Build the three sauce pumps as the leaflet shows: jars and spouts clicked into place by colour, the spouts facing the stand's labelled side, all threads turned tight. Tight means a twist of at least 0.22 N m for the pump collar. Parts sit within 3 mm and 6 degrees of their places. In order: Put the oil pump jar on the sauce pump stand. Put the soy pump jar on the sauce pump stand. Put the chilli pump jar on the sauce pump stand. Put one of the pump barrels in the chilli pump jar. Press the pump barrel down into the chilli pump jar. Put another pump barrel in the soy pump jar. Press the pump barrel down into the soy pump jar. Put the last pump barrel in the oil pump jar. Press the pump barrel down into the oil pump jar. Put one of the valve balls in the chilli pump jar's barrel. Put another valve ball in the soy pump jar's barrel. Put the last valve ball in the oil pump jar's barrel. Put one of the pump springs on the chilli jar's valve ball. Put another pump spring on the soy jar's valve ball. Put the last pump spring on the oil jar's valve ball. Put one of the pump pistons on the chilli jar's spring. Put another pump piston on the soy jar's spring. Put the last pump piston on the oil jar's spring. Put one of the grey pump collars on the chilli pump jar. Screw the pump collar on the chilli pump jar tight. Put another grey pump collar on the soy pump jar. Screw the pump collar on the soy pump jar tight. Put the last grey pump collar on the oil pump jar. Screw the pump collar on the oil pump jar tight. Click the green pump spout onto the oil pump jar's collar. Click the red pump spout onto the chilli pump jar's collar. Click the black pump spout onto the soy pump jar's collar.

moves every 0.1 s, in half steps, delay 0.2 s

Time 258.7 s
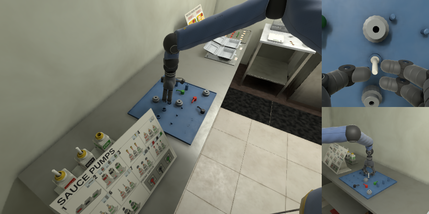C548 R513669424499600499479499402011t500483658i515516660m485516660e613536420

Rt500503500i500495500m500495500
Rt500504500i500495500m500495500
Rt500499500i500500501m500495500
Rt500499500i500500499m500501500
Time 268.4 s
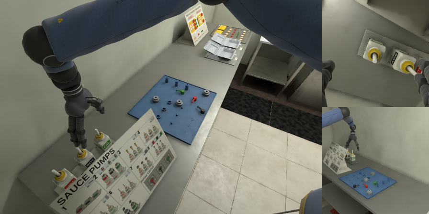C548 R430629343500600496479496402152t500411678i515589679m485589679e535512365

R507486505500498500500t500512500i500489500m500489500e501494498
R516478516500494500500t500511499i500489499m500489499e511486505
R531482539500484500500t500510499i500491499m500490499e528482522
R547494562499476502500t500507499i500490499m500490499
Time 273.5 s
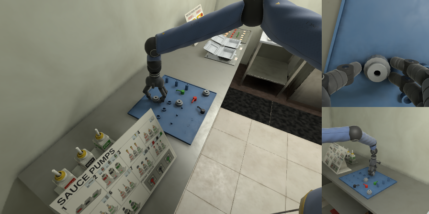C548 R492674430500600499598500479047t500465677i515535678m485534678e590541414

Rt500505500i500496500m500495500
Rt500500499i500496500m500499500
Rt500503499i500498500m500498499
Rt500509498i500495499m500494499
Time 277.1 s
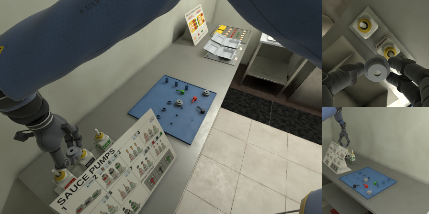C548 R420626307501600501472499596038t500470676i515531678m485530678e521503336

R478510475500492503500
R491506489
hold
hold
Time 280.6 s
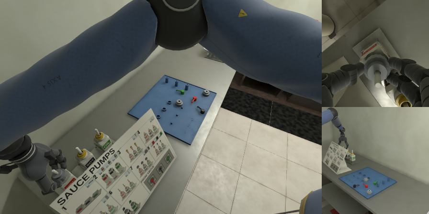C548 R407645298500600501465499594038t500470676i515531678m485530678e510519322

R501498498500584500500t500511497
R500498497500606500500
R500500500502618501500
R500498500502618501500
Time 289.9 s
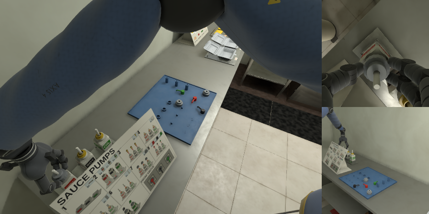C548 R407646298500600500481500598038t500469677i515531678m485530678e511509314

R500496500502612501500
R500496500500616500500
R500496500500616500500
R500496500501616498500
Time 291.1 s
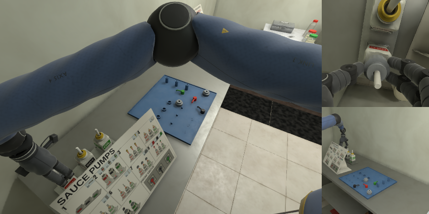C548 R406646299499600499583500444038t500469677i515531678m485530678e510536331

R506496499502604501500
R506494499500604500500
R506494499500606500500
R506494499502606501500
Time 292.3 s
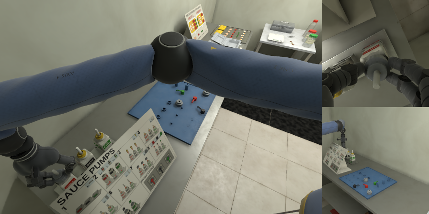C548 R408647299500600500404500470038t500470677i515532678m485530679e509548334

R503496495500584500500e496484485
R502494497502562501500e494478481
R502494497500534500500
R502494497500514500500
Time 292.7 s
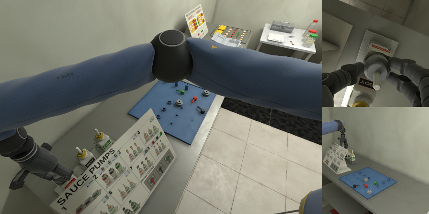C548 R408647299500600500406500534038t500470677i515532678m485530679e509544333

hold
hold
Rt500509497i500492498m500491497
Rt500503499i500497499m500497499e496494488
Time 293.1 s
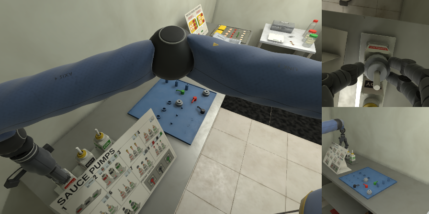C548 R408647299500600500410500544038t500470677i515531678m485530679e509544333

Rt500499500i500501500m500501500
Rt500498500i500502500m500502500
Rt500497500i500503500m500503500
Rt500496500i500504500m500504500
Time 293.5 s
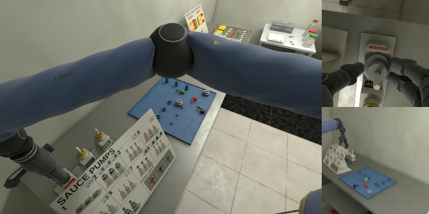C548 R408647299500600500410500543042t500468677i515533678m485532679e509542332

Rt500494500i500506500m500505500
Ri500503500
Ri500500499
Ri500499500
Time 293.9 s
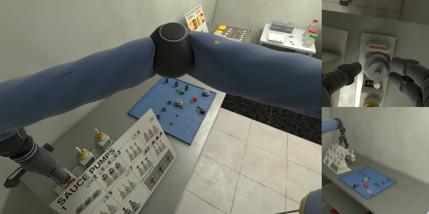C548 R408646299500600500410500543053t500462677i515538678m485537679e509542332

R501498498500496500500i500499500m500500499
R501498498500476500500
R501498498500452500500e496490488
R503498500500424500500
R504498501500406500500
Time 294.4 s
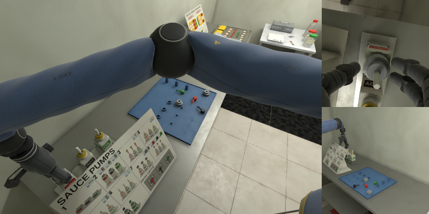C548 R407647299500600500406500533053t500461677i515537678m485537678e509541332

R502498501500396500500e497474483
R500496500500392500500
R501496498500390500500e496468478
R500498500500390500500
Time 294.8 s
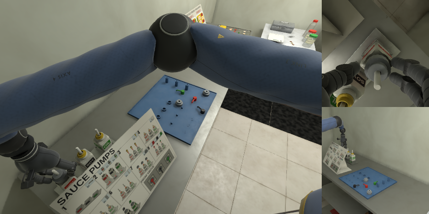C548 R407647299500600500406500466053t500461677i515537678m485537678e510534330

R500498500501390498500
R500498500500388497500e498468469
R501498498498386499500
R498496499500384500500
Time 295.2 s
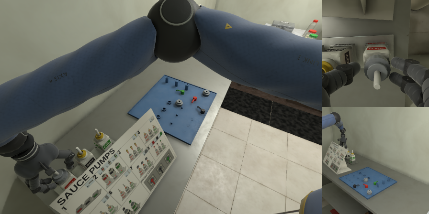C548 R407647299500600501459500409053t500461677i515537678m485537678e510526326

R500498497500384500500e498466464
R498496499500384500500
R500496497500386500500
R501498496498386499500
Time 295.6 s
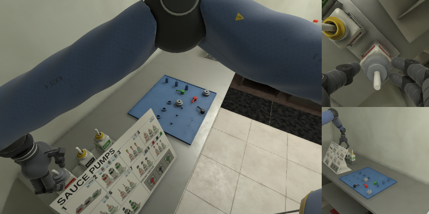C548 R407647300500600500540500409053t500461677i515537678m485537678e510517320

R500498497497388500500e499472463
R500498497499390502500
R502496497499394502500e499482470
R502496494500398500500e498500486
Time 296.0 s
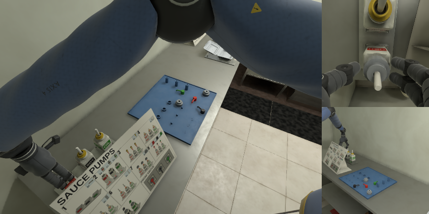C548 R406647299500600500595500467053t500461677i515537678m485537678e511509312

R502498497500400500500e497510498
R501498498500400500500e496512499
R503498500500400500500e496510499
R502496497498400499500e496512499
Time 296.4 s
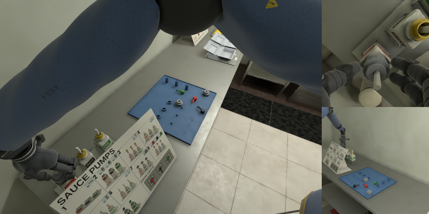C548 R406647299500600500592500540053t500461677i515537678m485537678e511508310

R503496495498400499500e496512499
R505498496500400500500e497510498
R504498498500400500500e497510498
R504498498500404500500e496512499
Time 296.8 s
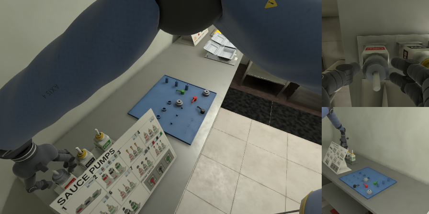C548 R407647298500600500542500591053t500461677i515537678m485537678e511508310

R503496500500420500500e496510499
R503496500500442500500
R501496498500470500500e494512498
hold
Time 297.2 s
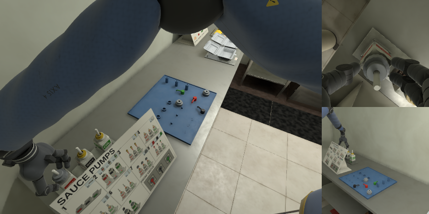C548 R407647298500600500480500598053t500461677i515537678m485537678e511507310

hold
hold
Rt500506499i500495500m500496500
hold
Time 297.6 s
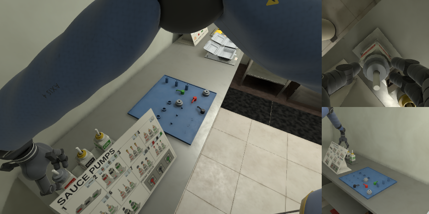C548 R407647298500600500472500596053t500461677i515537678m485537678e511507311

Rt500506500i500495500m500496500
Rt500505500i500495500m500496500
Rt500501500i500495500m500496500
Rt500499500i500499500m500496500
Rm500496501
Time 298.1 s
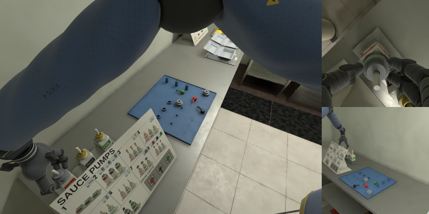C548 R407646298500600500473500596041t500467677i515531678m485531678e511507311

Ri500501500m500496501
Rt500504499i500496499m500499499
Rt500509498i500493498m500496498
Rt500513496i500490497m500492497
hold
R501498498500506500500t500510497i500491498m500493498
R501496498500528500500t500508498i500492498e496528519
R501496498500554500500t500509498
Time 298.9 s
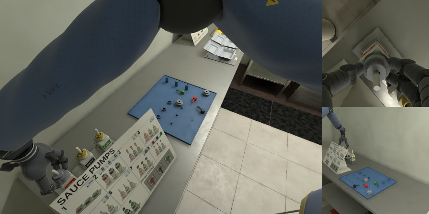C548 R407647298500600500474500597038t500469676i515530678m485529678e511508311

R501498498500584500500t500511497i500491498m500492498
R500496497502604501500i500490498
R498496499502614501500
R498496499500616500500m500492498
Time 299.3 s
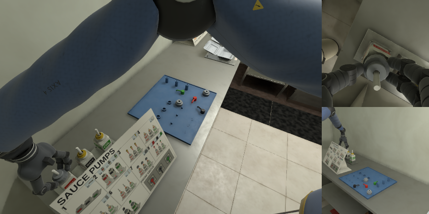C548 R407647298500600500528500596038t500469676i515530678m485529678e511514318

R500498500500616500500
R500496500500616500500
R499496502502616501500
R500496500502616501500
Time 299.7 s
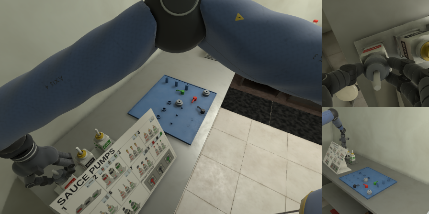C548 R406647299500600499590501543038t500469676i515530678m485529678e510523324

R502496501503614500500
R502496501500610500500
R503496502500610500500
R503496502500610500500e497538505
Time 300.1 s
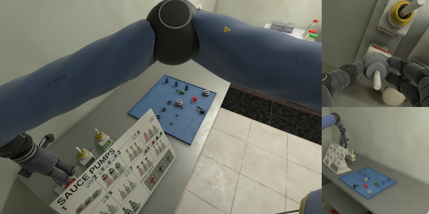C548 R406647299500600500593500463038t500469676i515530678m485529678e509533329

R503496502502608501500
R504496501502606501500
R504496501502606501500
R504496501500606500500
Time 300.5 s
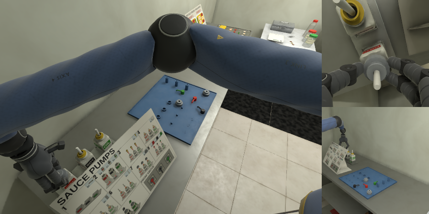C548 R407647299499600500540500408038t500469676i515530678m485529678e509539332

R506494499500604500500
R506494499501604498500
R507494497503604500500e494524488
R505494496502600501500e496512492
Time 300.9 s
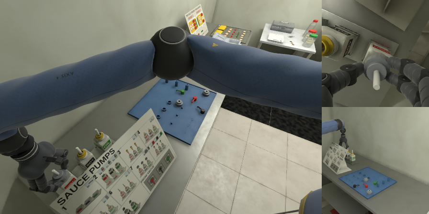C548 R407647300500600500466500406038t500470676i515530678m485530678e509546333

R507496497502598501500
R505496496500598500500
R505496496500600500500m500490497
R503494495502600501500
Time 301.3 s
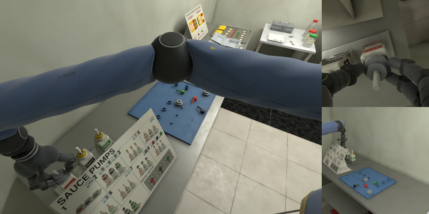C548 R407648299500600500412500452038t500470676i515531678m485530678e509548334

R503494495503600500500
R503496495500592500500e494488484
R503496495500574500500e494480481
R503494495500552500500e494484481
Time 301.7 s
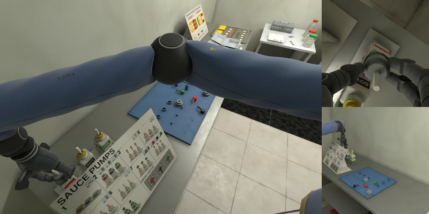C548 R407648299500600500402500521038t500470676i515531678m485530678e509547333

R502494497500526500500
hold
hold
Rt500508498i500491498m500492498
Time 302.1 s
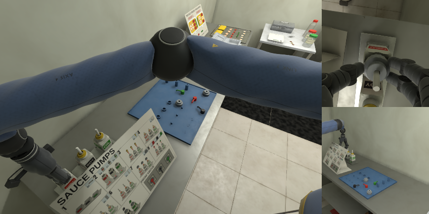C548 R407648299500600500410500544038t500470676i515531678m485530678e509545333

Rt500504499i500496499m500496499e494492484
Rt500499500i500501500m500501500
Rt500498500i500502500m500502500
Rt500497500i500503500m500503500
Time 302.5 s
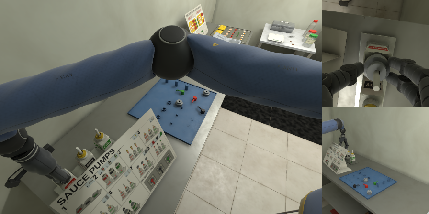C548 R407647299500600500410500543040t500469676i515532678m485531678e509543332

Rt500496500i500504500m500504500
Rt500495500i500505500m500505500
Ri500503500m500503500
hold
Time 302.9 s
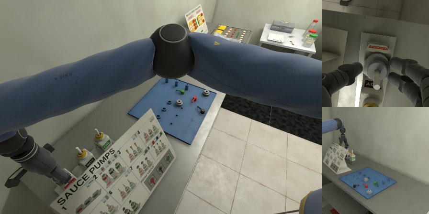C548 R408647299500600500410500543049t500464677i515536679m485535678e509543332

Rt500499500
hold
R502498497500480500500
R502498497500454500500m500501500e496490488
R503498500500426500500
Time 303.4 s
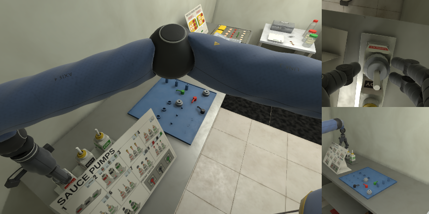C548 R408647299500600500408500538052t500462677i515537679m485536678e509543332

R502498501500406500500
R502500501500394500500e497474483
R502496501500392500500
R503496500500392500500
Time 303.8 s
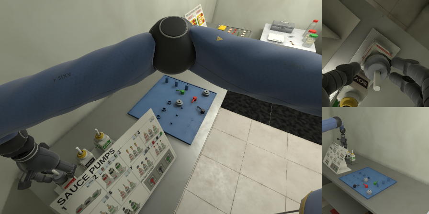C548 R407648299500600500403500477053t500462677i515537679m485537678e509537331

R501498498500392500500e496472478
R500498500500390500500
R498496499500388500500
R500498500500388500500e496468470
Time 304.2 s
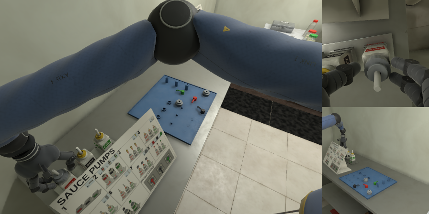C548 R407647300500600500448500414053t500462677i515537679m485537678e510529328

R498498499500388500500
R500498497500386500500
R500496497500386500500e497468463
R500496497500386500500
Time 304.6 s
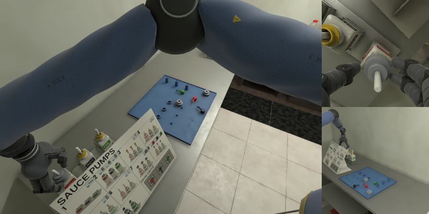C548 R407647300500600500527500404053t500462677i515537679m485537678e510521323

R501496496500386500500
R500498497500388500500e499472460
R501498496498388499500
R501496496498390499500
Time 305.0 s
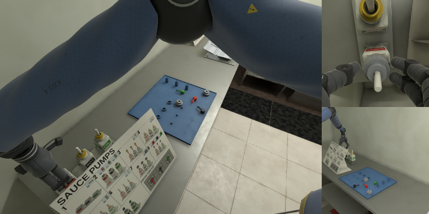C548 R406647299500600500584500446053t500462677i515537679m485537678e510514318

R502496497500394500500e498496482
R502498497499400502500e497506498
R502500497497402500500e496512502
R501498498500402500500e496512499
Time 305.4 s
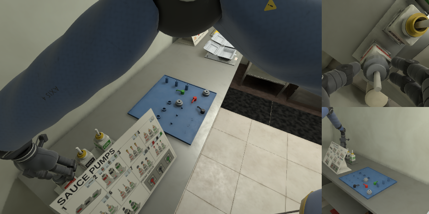C548 R406647299500600500596500530053t500462677i515537679m485537678e511508310

R502498497500402500500e496512499
R503496495500402500500e496510499
R504496498500400500500e496510499
R504496498500400500500e497510498
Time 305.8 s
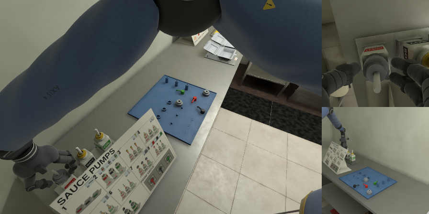C548 R407647298500600500553500585053t500462677i515537679m485537678e511508310

R503498500500408500500e497510498
R504498498500426500500e496512499
R503496500500450500500
R503496500500476500500
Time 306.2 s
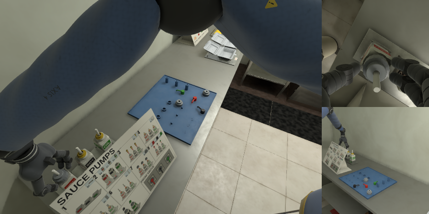C548 R407647298500600500491500600053t500462677i515537679m485537678e511508311

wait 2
Rt500502500i500496499m500498500
Rt500505500i500494499m500495500
hold
R502498497t500505500i500495500m500495500
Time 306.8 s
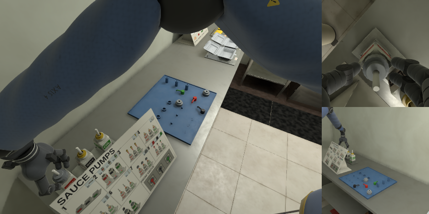C548 R407647298500600500480500598050t500463677i515535678m485536678e511507310

Rt500505500i500496500m500495500
Rt500499500i500500501m500495500
Rt500499500i500501500m500499500
R501498498t500505499i500497499m500498499
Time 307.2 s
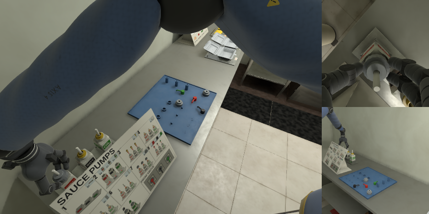C548 R407647298500600500481500598042t500466677i515532678m485530678e511507310

Rt500510497i500493498m500494498
Rt500513497i500490498m500491498
Rt500512497m500491498
R501496498500520500500e493530520
R501496498500546500500
R500498500500576500500
R498496499500598500500
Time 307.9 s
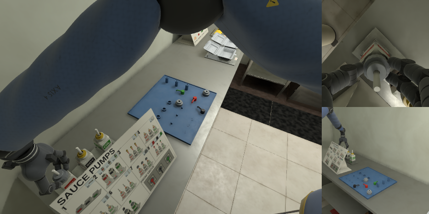C548 R407647298500600500490500599038t500469676i515531678m485529678e511510314

R498496499500612500500
R498498499502616501500
R500496500502616501500
R499496502500614500500
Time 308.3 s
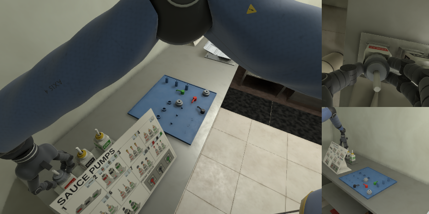C548 R407647298500600499557501582038t500469677i515530678m485529678e510518321

R499496502500614500500
R500496503500614500500
R500496503502614501500
R502494504503614500500
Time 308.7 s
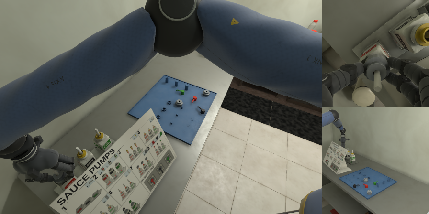C548 R406648299500600499599501514038t500469677i515530678m485529678e510528327

R503494502501614498500
R503494502500612500500
R506494502502610501500e497536505
R506494502502608501500
